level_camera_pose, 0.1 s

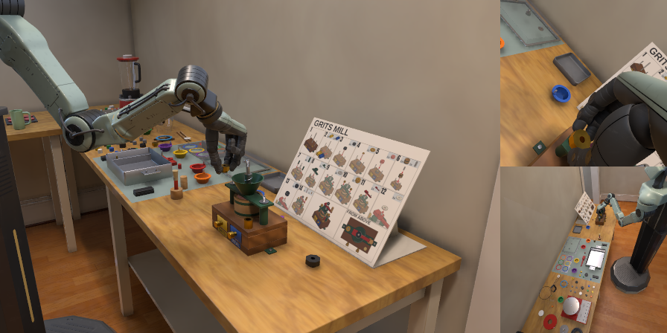R -70 366 1064, 0 100 0, 64 1 77, 20, tips 20 36 148, 30 76 150, 9 75 150, -14 51 68. Base. Camera 1327, 0 33 94, 100 0 0
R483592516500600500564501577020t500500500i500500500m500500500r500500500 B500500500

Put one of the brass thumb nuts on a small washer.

R487592518500600500557500582005t500511497i499493498m500495498
